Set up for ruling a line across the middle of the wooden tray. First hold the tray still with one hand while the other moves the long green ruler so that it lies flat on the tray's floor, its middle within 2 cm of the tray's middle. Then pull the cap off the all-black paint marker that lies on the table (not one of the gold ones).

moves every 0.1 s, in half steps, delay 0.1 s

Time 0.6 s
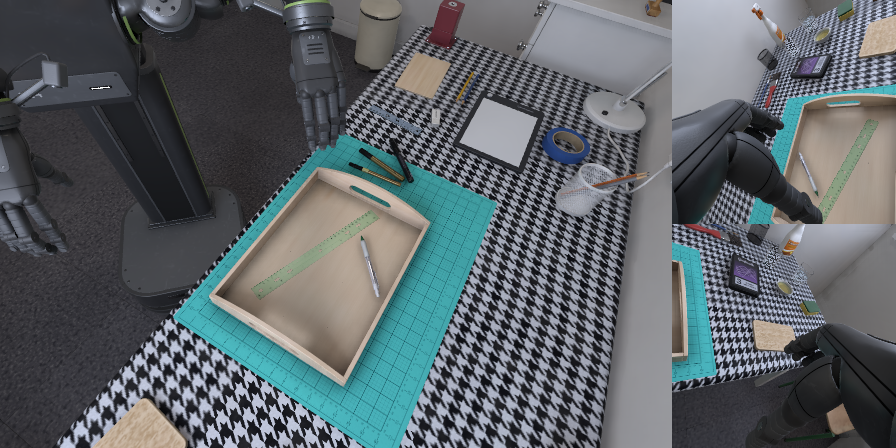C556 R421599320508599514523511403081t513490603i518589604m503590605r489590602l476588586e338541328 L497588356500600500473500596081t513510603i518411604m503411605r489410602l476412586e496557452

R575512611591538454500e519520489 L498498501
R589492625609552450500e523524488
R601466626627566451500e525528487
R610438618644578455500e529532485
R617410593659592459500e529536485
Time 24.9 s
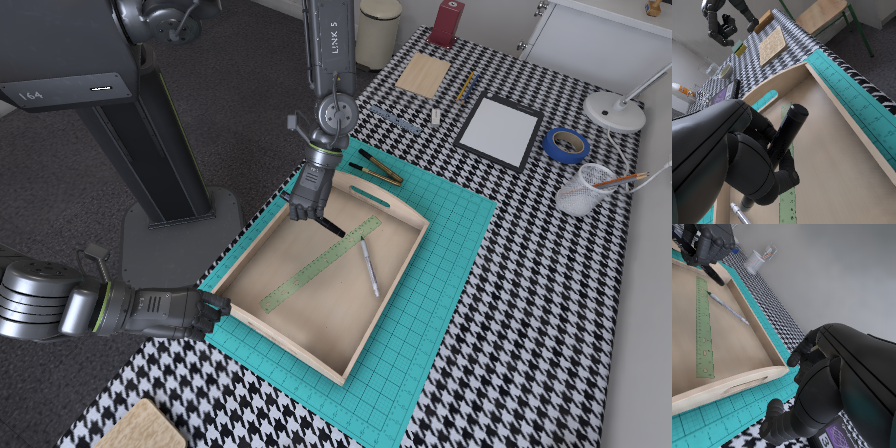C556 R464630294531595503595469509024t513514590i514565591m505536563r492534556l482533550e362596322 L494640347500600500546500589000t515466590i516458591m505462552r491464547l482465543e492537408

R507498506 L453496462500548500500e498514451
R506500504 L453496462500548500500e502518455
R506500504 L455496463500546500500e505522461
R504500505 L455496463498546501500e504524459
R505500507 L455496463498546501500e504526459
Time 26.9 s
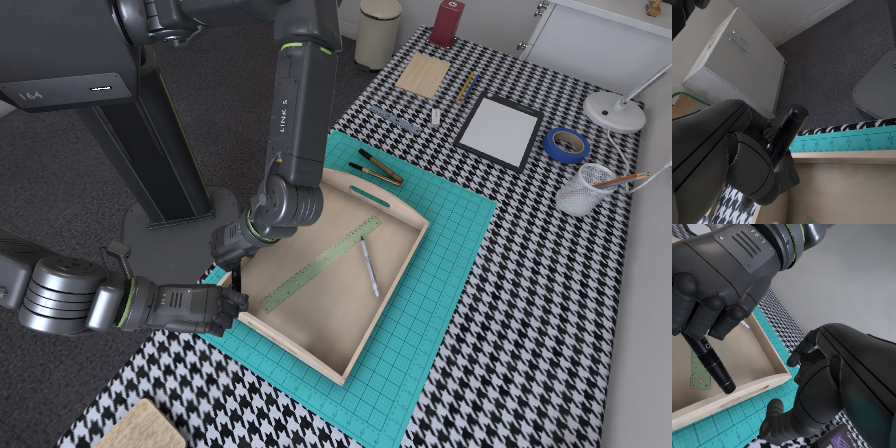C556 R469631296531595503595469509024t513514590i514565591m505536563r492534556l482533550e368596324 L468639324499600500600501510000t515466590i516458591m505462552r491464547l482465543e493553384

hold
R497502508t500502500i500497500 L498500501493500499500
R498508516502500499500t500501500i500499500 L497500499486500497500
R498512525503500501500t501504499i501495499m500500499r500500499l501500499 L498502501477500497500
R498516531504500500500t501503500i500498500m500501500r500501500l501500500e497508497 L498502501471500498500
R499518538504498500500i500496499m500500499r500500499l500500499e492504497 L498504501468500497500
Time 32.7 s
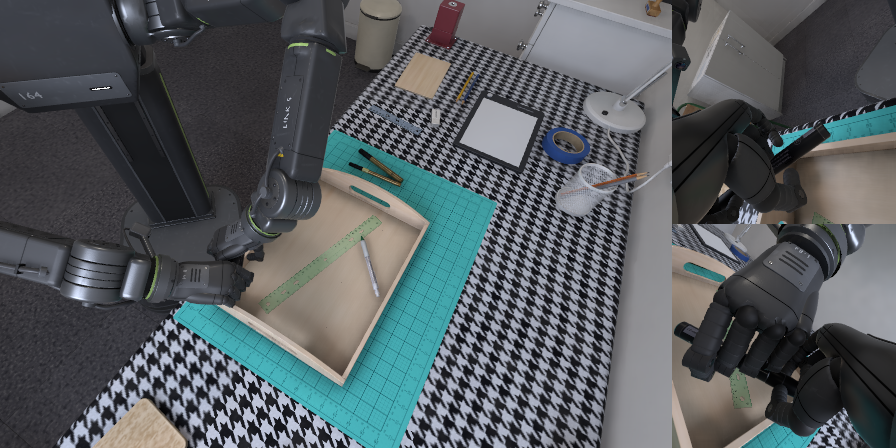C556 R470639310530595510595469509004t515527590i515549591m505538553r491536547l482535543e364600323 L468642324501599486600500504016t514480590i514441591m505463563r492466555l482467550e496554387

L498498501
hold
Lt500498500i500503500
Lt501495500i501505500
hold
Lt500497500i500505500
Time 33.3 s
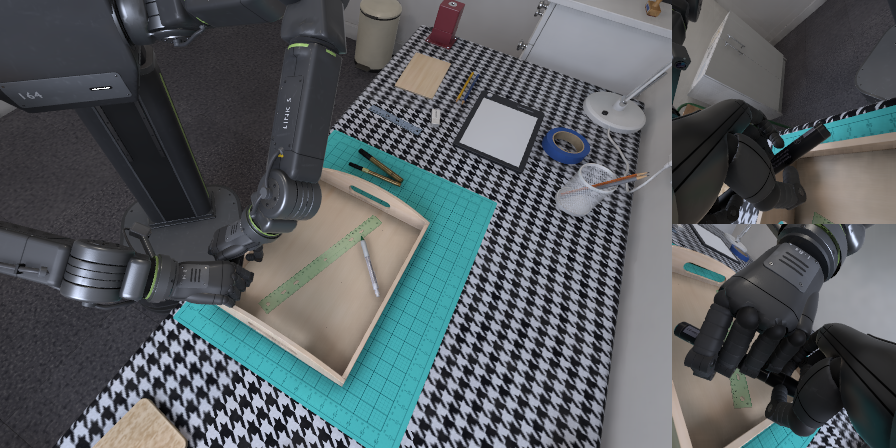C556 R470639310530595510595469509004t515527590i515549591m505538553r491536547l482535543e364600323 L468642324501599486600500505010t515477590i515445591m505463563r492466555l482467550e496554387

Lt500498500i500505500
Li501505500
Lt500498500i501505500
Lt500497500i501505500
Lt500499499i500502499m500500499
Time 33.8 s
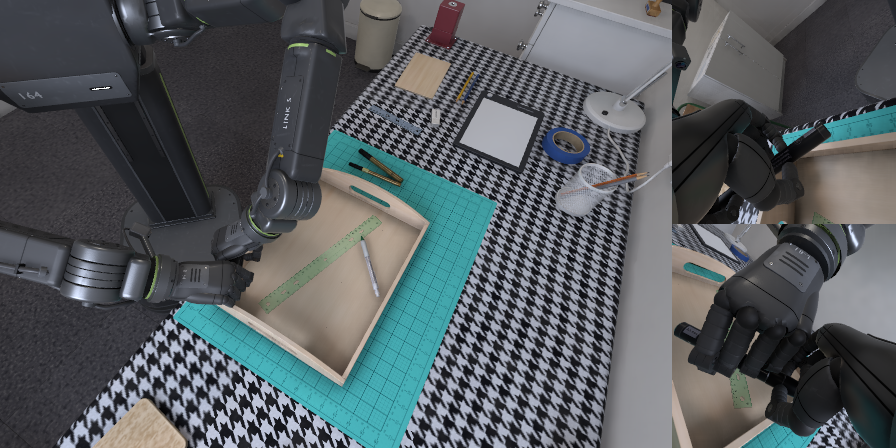C556 R470639310530595510595469509004t515527590i515549591m505538553r491536547l482535543e364600323 L468642324501599486600500505005t515475591i515450592m505463563r492466555l482467550e496554387

Lt501495497i501505496m500500497r500500498l500500498
Lt501490495i502509494
Lt501490495m500500497r500500497
Lt501489495i501510495m500500497l501500498
Lr500500498
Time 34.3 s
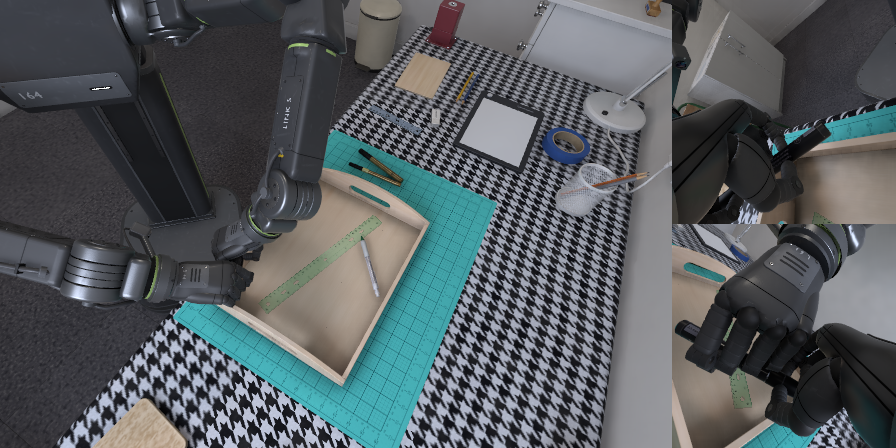C556 R470639310530595510595469509004t515527590i515549591m505538553r491536547l482535543e364600323 L468642324501599486600500505003t515473590i517451591m505463559r492466553l482467548e496554387

Lt501490496m500500497r500500498l501499498
Lr500500498l500500498
hold
Lm500500498r500500498l500500498
Rt501512495i502488493r500501500 Lt501487494i502512493m500500498
R498498501t502517491i504484489 Lt502483491i503516490r500499498l500499499
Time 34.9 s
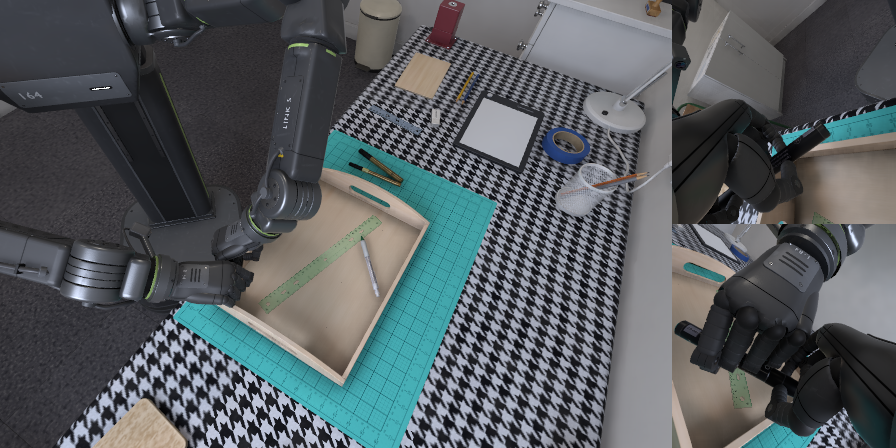C556 R470639310530595510595469509004t515527590i516549591m505538553r491536547l482535543e364600323 L468642324501599486600500505003t515473590i516451591m505463554r492467549l482467544e496554387

Ri503483488 L497498503t502482490i503517489m500499498l500499499
R497496499t502519490i502482488 L498500505t502481490
R497496497i504482488 L497500508i503517489r500499499l500499499
R498496495 L498500510
R498496490 L497500512
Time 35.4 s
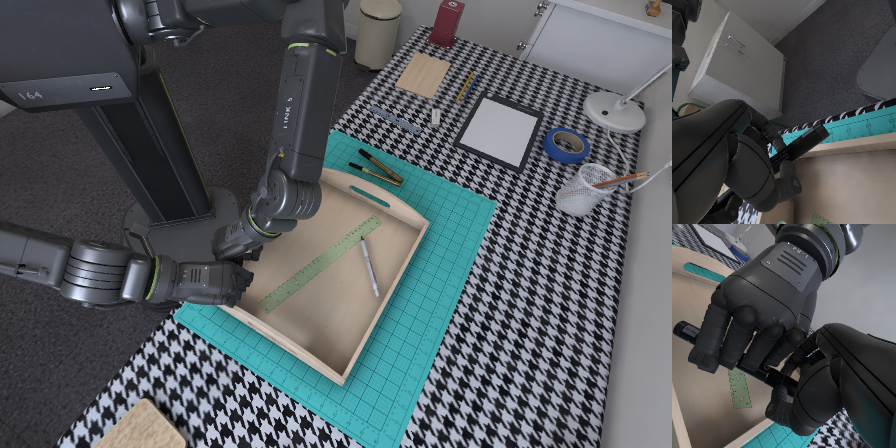C556 R470639309530595510595469509003t515527590i515548592m505538553r491536547l482535543e365600324 L468642324501599486600500505003t514472590i515452591m505462553r492465547l482465543e496554387

R497494488 L497502514
R496494486 L496502517t504482490r499499500
R497494484 L495502519
R496494482 L496502521
L496502517
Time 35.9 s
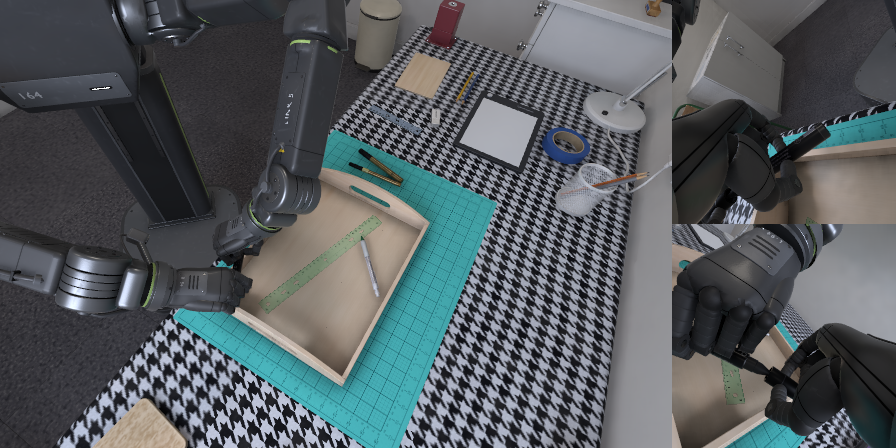C556 R470638306530595510595469509003t515527590i515548592m505538553r491536547l482535543e366600324 L468643328501599486600500505003t515472590i515452592m505462553r491464547l482465543e497554390

R498496495 L498500510
hold
hold
hold
R498496495t502517490i504483488 L498498510t503483491i504517489
R496494486t501515492i503485490 L497496519t502485493i503515491e507502516
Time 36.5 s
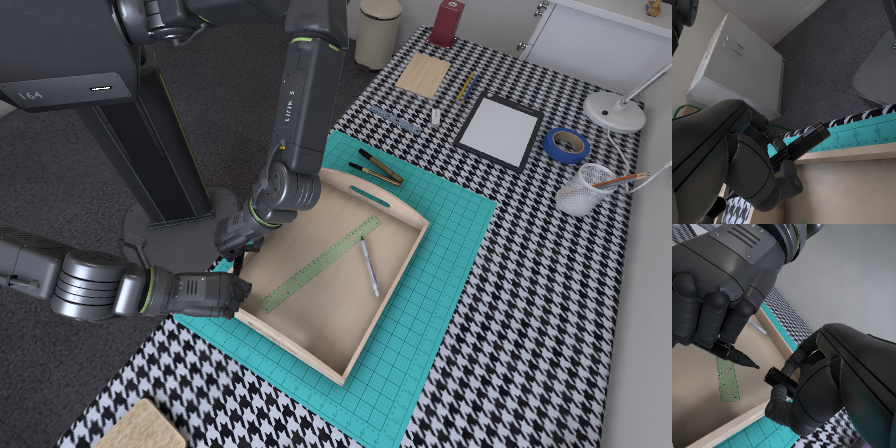C556 R470638305530595510595469509003t515527590i515548592m505538553r491536547l482535543e367600325 L468644329501599486600500505003t515473590i515452592m505462553r491464547l482465543e497553391

R492494482503504501500t501514493i503486491 L503494521500498500500t502487494i503514492
R485496480505510502500t501513494i503487492 L509492520500496500500t502488494i503513492
R478498479510520507500t501512494i502488492 L516490517501492502500i503512493
R472498475513528510500t501512495 L520488520503486501500t501489495i502511493
R468498472518532512500t501511495i502489493 L523486523503480501500
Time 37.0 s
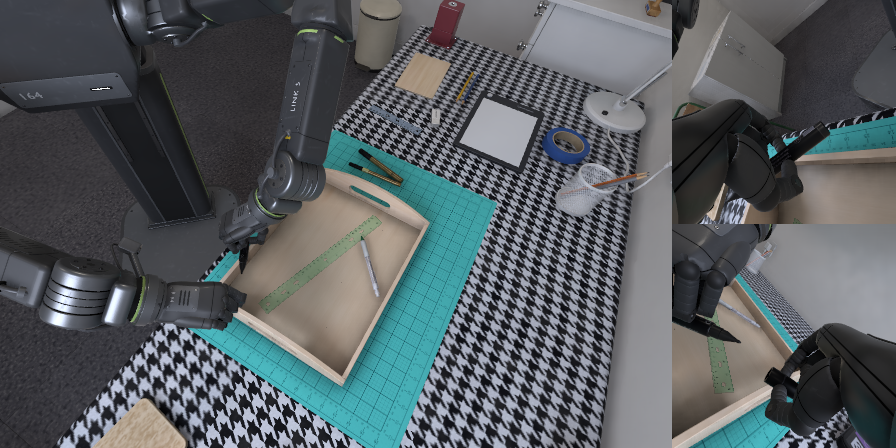C556 R468637300528595512596472498004t515527590i516548592m505538553r491536547l482535543e365598324 L470642333501599486600501509003t515473590i516451592m505462553r491464547l482465543e499553396

R464498468518536512500e479476483 L526486526503476503500
R460498463521538513500e476472484 L533486529503470503500
R456498458519538514500 L538488532504464505500t504490496
R455502456519538514500t503511495 L540488533504458505500t505490496
R453508457519538514500 L541490534504456505500
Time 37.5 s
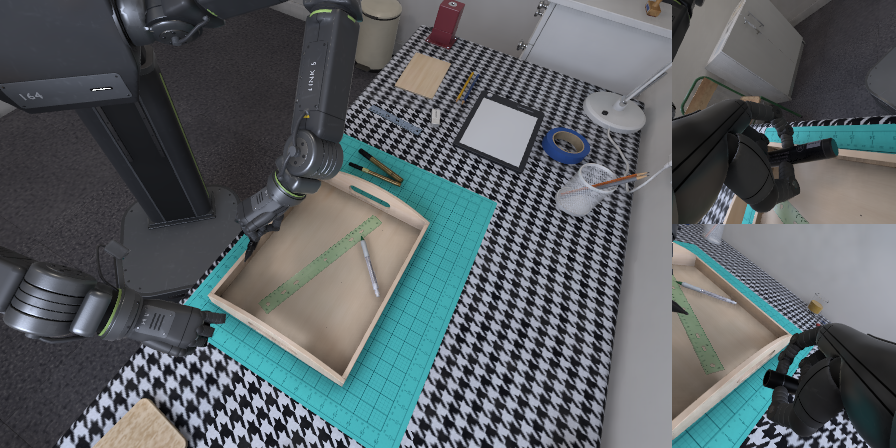C556 R460637292523596519594483469003t513526591i520548592m505538553r491536547l482535543e359593320 L478640339501599489595503531002t513472590i523453591m505462553r491464547l482465543e501552407

R456518460516540512500 L542490536504454505500
R459528466513540510500 L542492536504454505500
R469542474508542508500 L542494536504454505500t505490495i495511493
R474550481505544507500t504511494 L542496536506452504500
R485556491504544505500e507486501 L542496536506452504500
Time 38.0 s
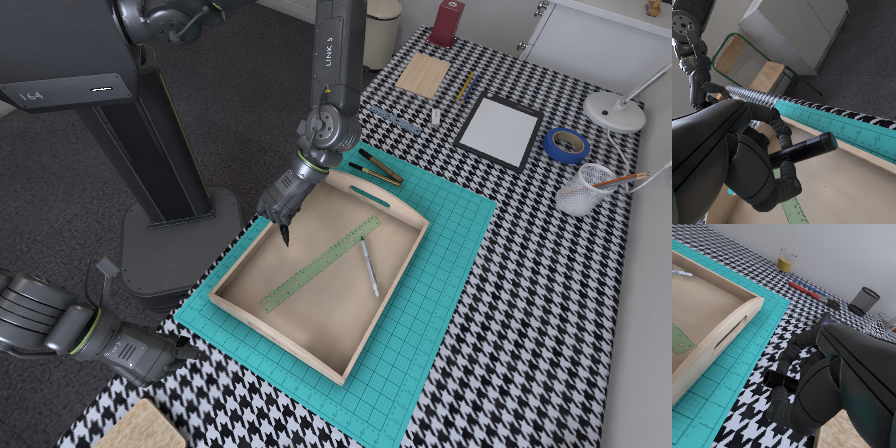C556 R452644285522595521581494441004t514526591i520547592m505538553r491536547l482535543e355591318 L487639346500600492579505562004t515473590i518452592m505462553r491464547l482465543e501550420

R489554496504544505500 L543498538506452504500t504489495i499510494
R495554502504544505500 L543498538504454505500
R496548502504544505500 L543500538504454505500
R497544503504540505500t504511495e522518510 L544498535506454504500i502509496
R499538503503532503500e513536510 L544498535506452504500
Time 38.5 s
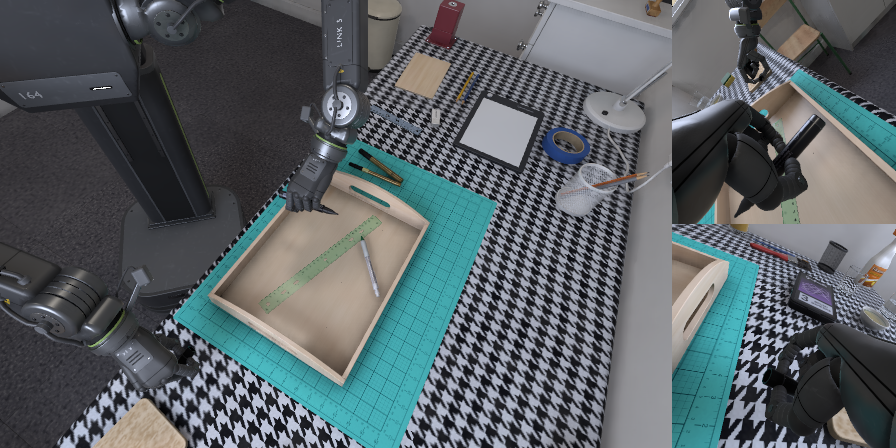C556 R451656284525595517558499419004t515526591i520547592m505538553r491536547l482535543e359589320 L497639354498600495552505585004t519473590i516452592m505462553r491464547l482465543e499547428

R498536501501520502500 L544498535506452504500
R498530501500512500500 L542498536504452505500t499490496i500511494
R497526503e505528507 L543500538504454505500
R497522503500502500500e501530506 L543500538504454505500
R496516502e498530505 L545500537506454504500
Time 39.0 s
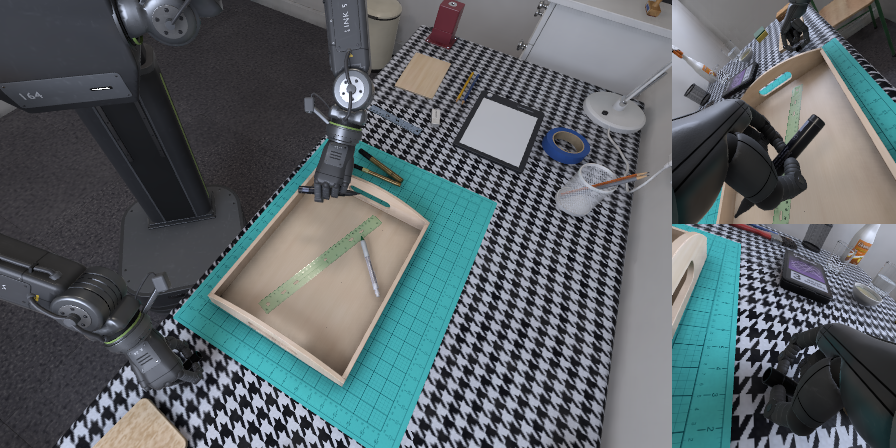C556 R451663284526595515550500413004t516526591i520548592m505538553r491536547l482535543e360596321 L506639361495600497520504598004t518473590i515451592m505462553r491464547l482465543e496544434

R498514501e501526506 L544498535506452504500
L542498536504452505500
L542500536504452505500
L543500538503452503500
L543500538503452501500
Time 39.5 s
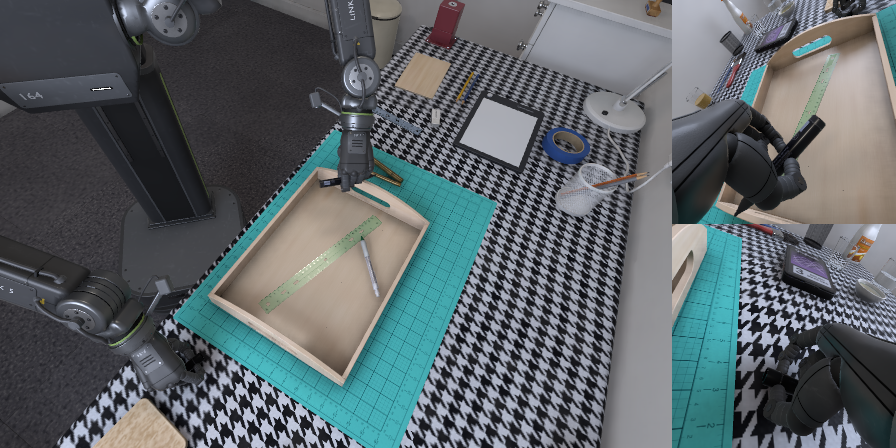C556 R451664284525596515550500414004t516526591i520548592m505538553r491536547l482535543e360599321 L516639369492600498484500599004t518473590i515451592m505462553r491464547l482465543e493541437

L543498538502452499500
L543498538500454500500
L543498538500452500500
L542500536500452500500
L542500536502452499500t498490496i502511493
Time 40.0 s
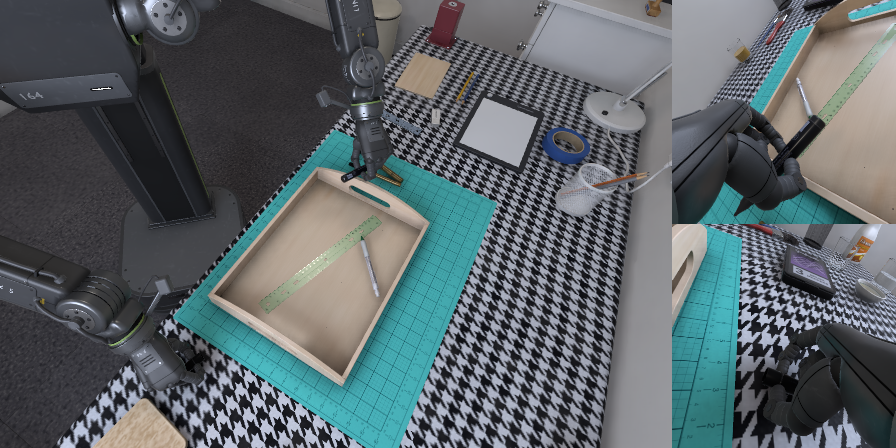C556 R451664284526596515550500414004t516526591i520548592m505538553r491536547l482535543e360599321 L526639377493600496451500587004t518473590i515451592m505462553r491464547l482465543e491540440

L542500536502452499500
L543498538501452497500
L543498538499452498500
L543498538499452498500
L543500538500452500500
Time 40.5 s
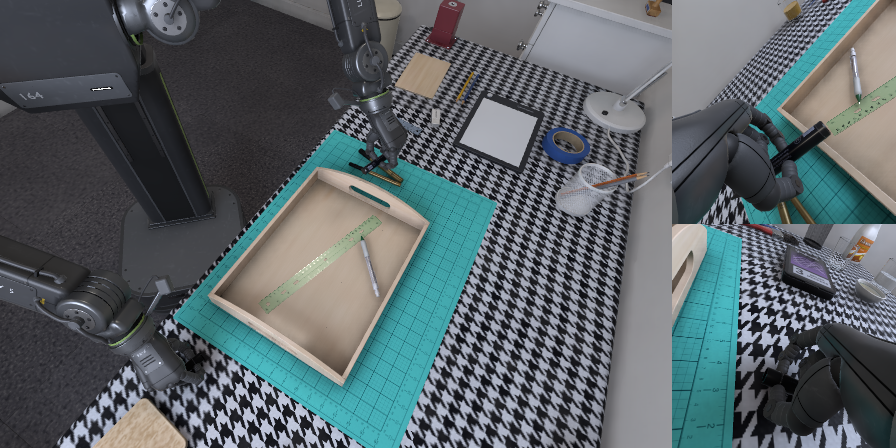C556 R451664284526596515550500414004t516526591i520548592m505538553r491536547l482535543e360599321 L535639383495600494426500567004t515473591i516451592m505462553r491464547l482465543e491539441

L542500536502452499500
L542500536502452499500
L542498536502452499500
L542500536500452500500e508496468
L542502536499452498500e509498466
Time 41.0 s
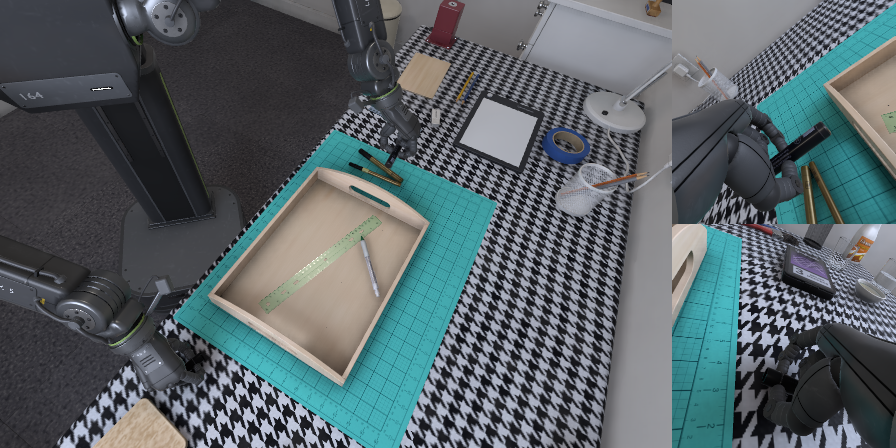C556 R451664284526596515550500414004t516526591i520548592m505538553r491536547l482535543e360599321 L545640392497600492406499534004t515473591i516451592m505462553r491464547l482465543e491538437

L542506536501454497500e513502464
L539512535501452497500
L539516533502454499500
L536526532500454500500
L530532528500458500500
